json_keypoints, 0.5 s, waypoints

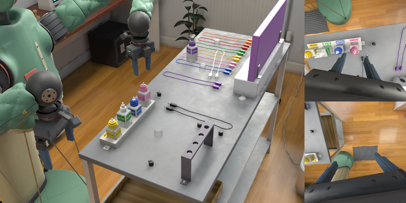R 523 -443 287, 0 0 -100, 0 -100 0, 110. L 537 172 197, 0 0 -100, 51 86 0, 53. Base. Camera 1051 -1091 998, -29 76 -58, 95 32 -4
{"right": {"points": [523.1, -442.8, 407.4, 522.9, -378.0, 287.3, 523.0, -508.0, 287.5]}, "left": {"points": [537.1, 172.3, 317.4, 555.6, 203.2, 197.2, 518.3, 140.3, 197.5]}, "base": [0.0, 0.0, 0.000]}

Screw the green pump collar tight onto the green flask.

{"right": {"points": [523.5, -443.6, 406.8, 523.4, -378.8, 286.7, 523.4, -508.8, 286.9]}, "left": {"points": [554.9, 300.6, 359.2, 555.3, 337.3, 239.3, 554.3, 264.2, 239.2]}}
